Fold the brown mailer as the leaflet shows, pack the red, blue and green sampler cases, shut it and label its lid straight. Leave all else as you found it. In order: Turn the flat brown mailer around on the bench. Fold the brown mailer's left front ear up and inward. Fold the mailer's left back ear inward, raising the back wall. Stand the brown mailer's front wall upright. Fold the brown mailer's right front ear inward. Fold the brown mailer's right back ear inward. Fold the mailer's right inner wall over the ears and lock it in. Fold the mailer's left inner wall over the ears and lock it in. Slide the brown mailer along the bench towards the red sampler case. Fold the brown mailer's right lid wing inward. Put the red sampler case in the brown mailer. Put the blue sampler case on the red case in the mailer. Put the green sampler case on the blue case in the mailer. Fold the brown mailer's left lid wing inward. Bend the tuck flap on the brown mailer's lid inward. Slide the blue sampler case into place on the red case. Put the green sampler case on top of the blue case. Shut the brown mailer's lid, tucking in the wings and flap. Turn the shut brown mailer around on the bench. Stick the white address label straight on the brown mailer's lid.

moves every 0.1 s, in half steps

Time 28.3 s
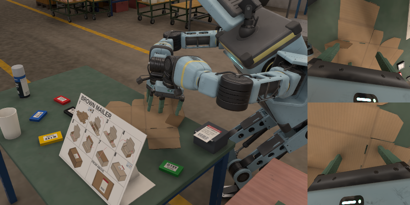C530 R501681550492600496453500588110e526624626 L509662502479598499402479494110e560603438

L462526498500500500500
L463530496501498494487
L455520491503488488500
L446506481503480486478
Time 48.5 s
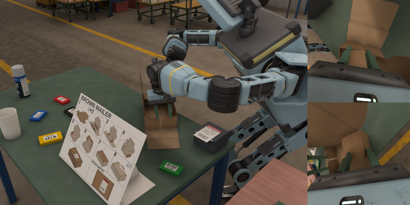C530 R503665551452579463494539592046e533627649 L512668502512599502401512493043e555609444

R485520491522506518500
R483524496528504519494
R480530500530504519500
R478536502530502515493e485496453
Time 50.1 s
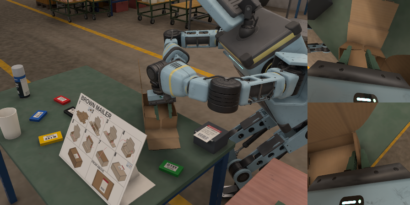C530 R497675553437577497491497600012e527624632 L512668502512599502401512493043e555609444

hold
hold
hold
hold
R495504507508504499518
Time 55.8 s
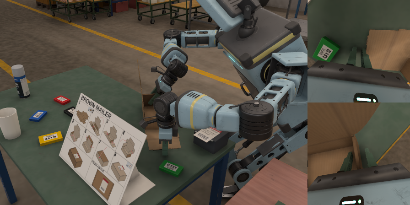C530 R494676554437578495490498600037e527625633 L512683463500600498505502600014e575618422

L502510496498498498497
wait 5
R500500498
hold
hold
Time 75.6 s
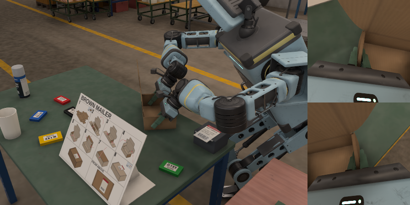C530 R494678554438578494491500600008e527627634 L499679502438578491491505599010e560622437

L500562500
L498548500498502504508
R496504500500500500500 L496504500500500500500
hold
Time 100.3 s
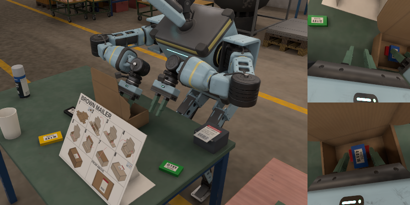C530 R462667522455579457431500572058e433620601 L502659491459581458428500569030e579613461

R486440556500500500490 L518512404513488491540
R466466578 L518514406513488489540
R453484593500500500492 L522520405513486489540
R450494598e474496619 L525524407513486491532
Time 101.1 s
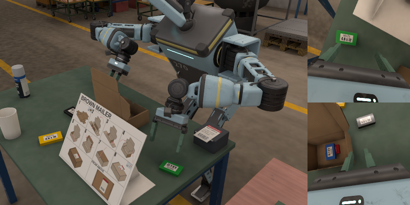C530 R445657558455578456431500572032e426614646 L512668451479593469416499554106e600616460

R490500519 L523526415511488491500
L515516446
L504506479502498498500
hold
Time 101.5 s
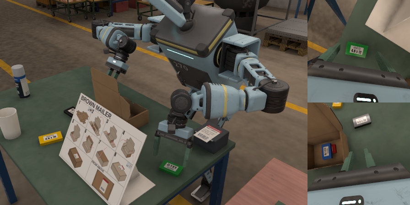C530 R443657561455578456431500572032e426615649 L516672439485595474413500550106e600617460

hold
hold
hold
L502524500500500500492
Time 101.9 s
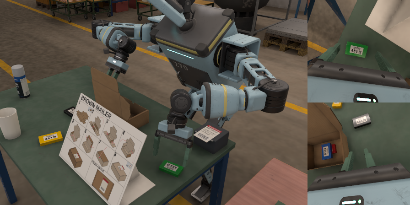C530 R443657561455578457431500572032e426614649 L516672439485595473413500550105e600617460

L506550497500502500485
L506554497e502512500
L502540500
L500520502
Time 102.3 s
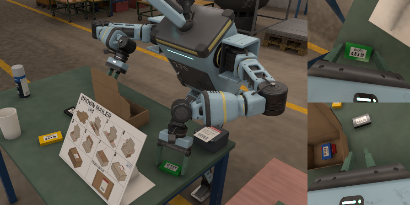C530 R443657561455578457431500572032e426615649 L517682439485595474414500551091e601620460

L500506500
hold
R500500500 L500500500500500500460
L500500500500500500460
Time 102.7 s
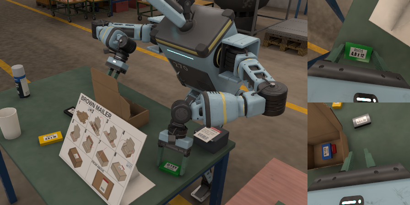C530 R444657561455578457431500572032e426615649 L517682439485595474414500551077e601620460

L500500500500500500460
L500500500500500500490
L500500500500500500490
L500500500500500500490
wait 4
L500474500
L499450506500502500500
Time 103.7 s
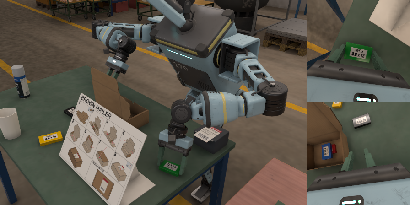C530 R443657561455578457431500572032e426615649 L517680439485595474414500551076e601620460

L488446539500504500500
L479458574500506500500
L473462593500508500500
L474462595500508500500
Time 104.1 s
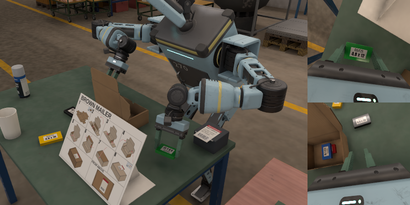C530 R443657561455578457431500572032e426615649 L513670452483595474416500554076e598617460

L473464593500508500500e460478500
L472464595500508500500
L469466594502508500500
L465472590502508500500
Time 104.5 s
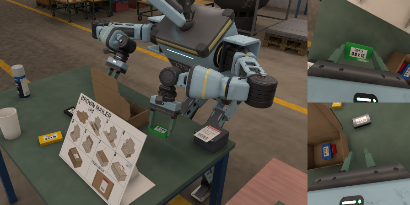C530 R443657561455578457431500572032e426615649 L506662472482595475419500559076e588613460

L452480585500508500500
L440490581500508500500
L431496575500508500500e406490524
L427500574500508500500e407488530
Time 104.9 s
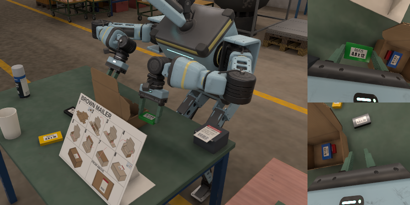C530 R443657561454578457431500572032e426614649 L494660489481595476423500564076e570610463

L425502574500508500500
L427502574502508500500
L425502574502508502500
L427502572500508502500
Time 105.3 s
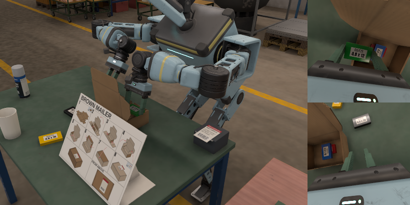C530 R443657561455578457431500572032e426614649 L478660505480595478427500568076e550610472

L431510567500508502500
L436522559500506500500
L448540542500504500500
L462554524
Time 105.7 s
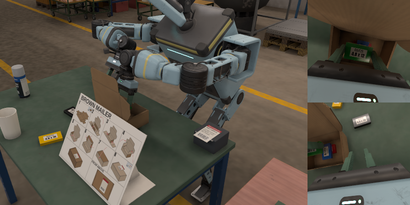C530 R443657561454578457431500572032e426614649 L465663517479595478429500571076e536612482

L479554510500502502500
L490544503500502502516
L496526500
hold
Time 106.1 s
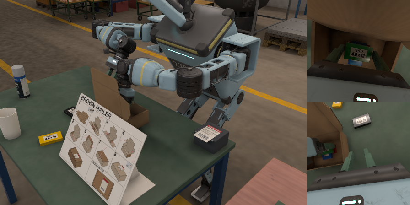C530 R444657561455578457431500572032e426614649 L461674519478595479430500572091e534618484

hold
hold
hold
L509458507
R503502494 L513420513500500498491
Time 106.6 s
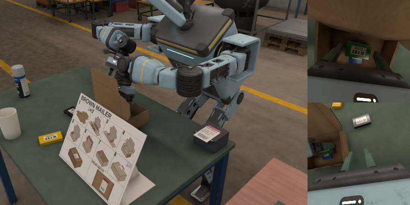C530 R443657561455578457431500572032e426614649 L462668520478595479430500572092e534616484

R526510463 L508404503505500493500
R547522433500498500500 L497410486513498485484
R541540429 L485412471518498480500
R519554448500498500494e503526433 L481414468522500478489
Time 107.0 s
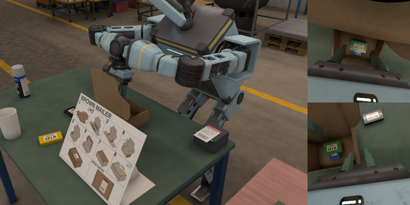C530 R451663548455578456430500572032e425617633 L461649516489599489430500571064e533606485

R499566468e503530468 L479418470520500480500
R488568479e501536492 L476426466518500480500
R489546489e502526500 L468456465513500485500
R496518496 L464488465509500491500
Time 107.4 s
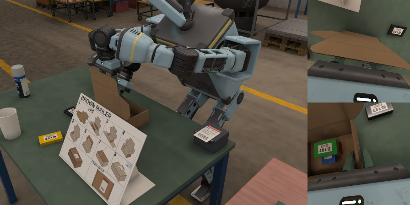C530 R449674544455578456430500571026e426624628 L455636509501600501430500572060e528600493

L477502476
hold
hold
R500500500500500500482
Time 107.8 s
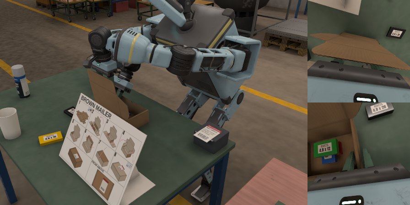C530 R449674544455578456430500571025e426624628 L453637507502600502430500571060e526600496

hold
R500500500
hold
hold
R500500500500500500497
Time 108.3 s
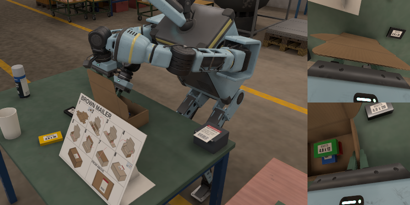C530 R449674544455578456430500572008e426624628 L453637507502600502430500571060e526600496

L498504498498500500500
L493518495489500511500
L491532493482500520500
L500530498482500520500
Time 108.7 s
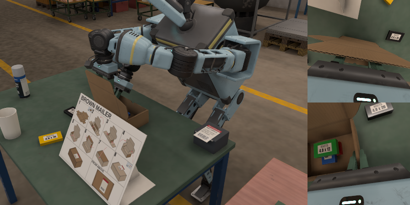C530 R449674544455578456430500572008e426624628 L452640506495600495430500571060e528602493

L511524509487500513500
L525534524491500511500
L531554529491500511500
L522576520491500509500
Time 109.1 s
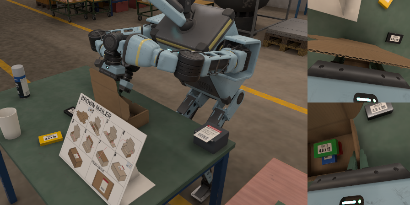C530 R449674544455578456430500572008e426624628 L456645510484597484430500571060e533603486

L502588502491500509500
L484554486489500513500
L482538484487502515500
L513518513487502513500
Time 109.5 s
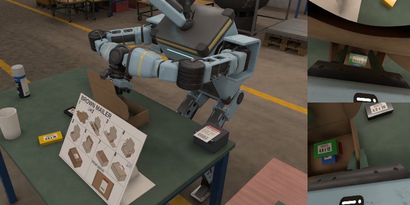C530 R449674544455578456430500572008e426624628 L455659509476594476430500571060e534610484

L552500541491500511500
L572482537493502509500
L575474508491504509508e545472465
L572466475491508511500
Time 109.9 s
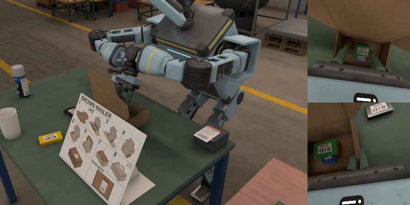C530 R449674544455578456430500572008e426624628 L468657515468590470431500573066e541607479

L571460448489510513509
L570456437489510513500
L570456435489510513505
L570456435487510511500
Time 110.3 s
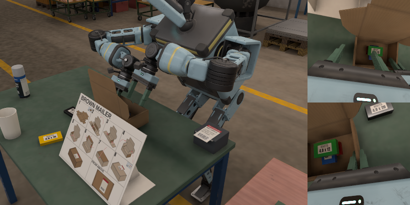C530 R449674544455578456430500572008e426624628 L483648503456583466437499578080e561603467

L566460439487508511500
L542476461493506507500
L515492486
R500500500
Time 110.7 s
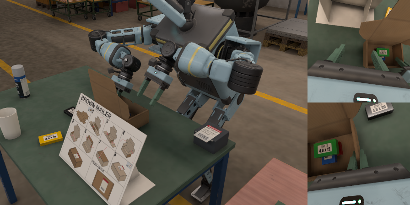C530 R449674544455578456430500572008e426624628 L493643494450579464441500581080e576602463

hold
L497502492500500502500
L490508461499508508500
L482514425499516514507
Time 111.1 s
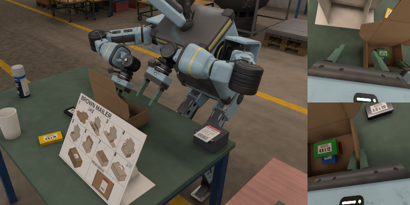C530 R449674544455578456430500572008e426624628 L491643491448577464443499582080e579604462

L478518406498522516500e583538485
L476518406498522516500e577532490
L473518412498520516500e556528496
L466518421497516514500
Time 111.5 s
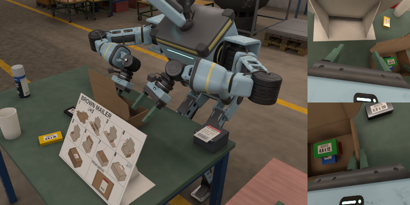C530 R449674544455578456430500572008e426624628 L486647472434570473456494590087e594611460

L451514437499510510500
L442514460
L455506495
L480502520
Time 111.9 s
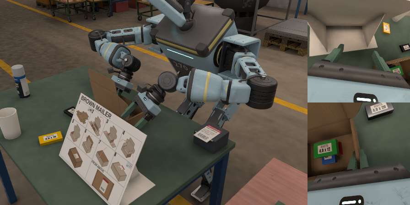C530 R449674544455578456430500571008e426624628 L476650463430567476461493592087e589614460

L508500537500494502500
L525504546500488500500
L534508553500480500500
L532512557500472500500e474498503
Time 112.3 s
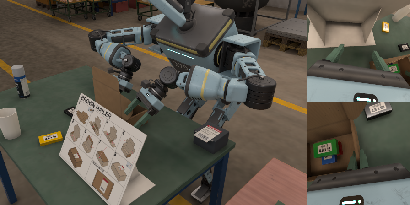C530 R449674545454578457431499572008e426624628 L481650471432567469453493588085e589614460

L524514558500466500500
L516512555500464498500
L507514552500464498500
L501514548500464500500
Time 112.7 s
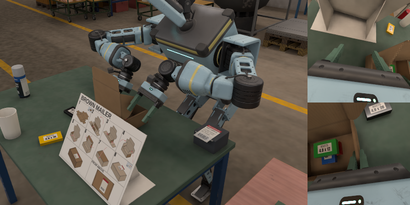C530 R449674545454578457431499573008e426624628 L484653482442567454433493574086e577614461

L493514547498464500500
R502498498500496498518 L492510539500466498500
R500488500 L523494510506482495500
R500476502500496500500 L554474480511498493493
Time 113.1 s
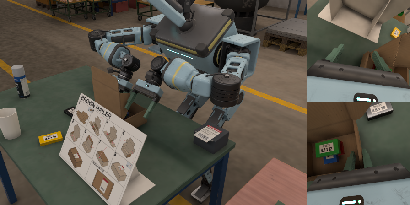C530 R449674544455578456430500572026e426623628 L485654489453569444419493559086e564615465

R511462511 L540448476513504491500
R520450520500498500504 L503432492513506489486
R521448526e500466504 L473420507515508488500
R522450522498500500500e500466502 L461414510515508488486
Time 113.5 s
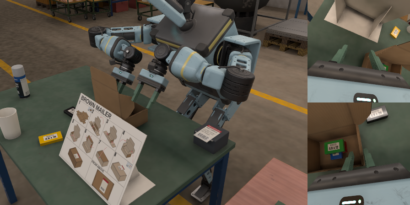C530 R452664548456578455429500570030e425618630 L488641486456577454421492561066e570607463

R519462492491498507500 L459410510515506490500
R512476463485496514500 L459412512515506490487
R507486449482494516500 L455416513515508490500
R507486447480492518500 L451424511513508491495
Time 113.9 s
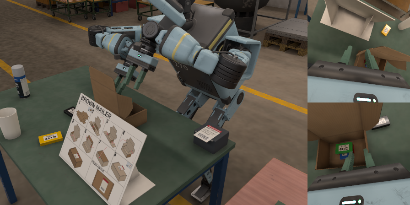C530 R455658543451569447427501568030e426617625 L478622489460585465424491564040e562598468

R509484447480492518500e508506459 L435446509513506491500
R509484447480494518500e506500459 L414470509513506491496
R502482445480494516500 L404486508513506491500
R496482442482492516500 L406494508513506493500
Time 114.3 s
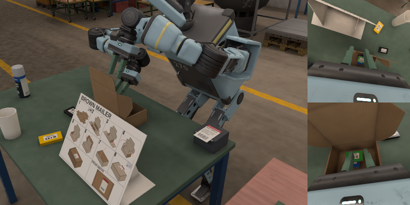C530 R457654531446554435424501565030e428618616 L462613491466591477427489567031e547593478

R488480439482494516500 L423510514513506493500
R479478436483494514500 L442530518513506493500
R473474432485494514500e506496481 L456546521513506493500
R471476435485494512500e506490481 L464548522511506493500
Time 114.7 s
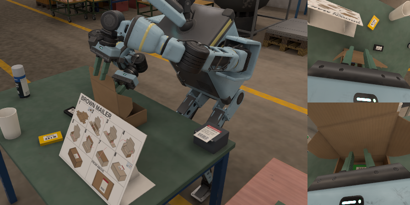C530 R453649517444539427421500561030e429619611 L448618494470595488429487569031e534594488

R482484460491496507500e505494487 L478532516508504495500
R495496488 L493512507
hold
R500500500
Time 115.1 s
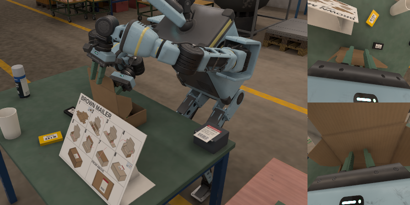C530 R450647512444535425420500560030e429618610 L445622496472596492430486570031e532597490

hold
hold
R489502507500504500500 L510496523500502500500
R481502510500506500500 L521494546500506500500
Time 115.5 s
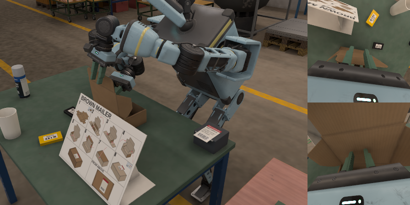C530 R450647512443535425421500561030e429618610 L446622498472596492430486570031e532597490

R485500508 L529498549
L532506537
L531516529
L527524525
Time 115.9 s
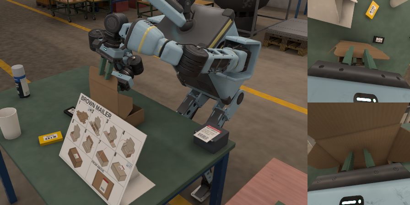C530 R448647514442535426422500562030e429618611 L452623507471596492432486572031e535597486

L520532520
L518536516
L515542513
R498500498 L513544513
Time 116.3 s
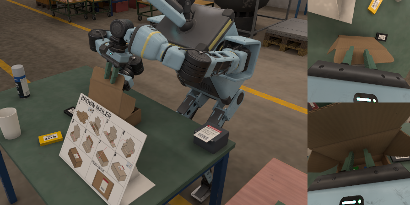C530 R448648514442535426421500562030e429618611 L456629510471595492432485571031e537601483

R505508506 L512546515
R509512511 L512546515
R507510509 L505532510
R505504510500502498505 L504510502
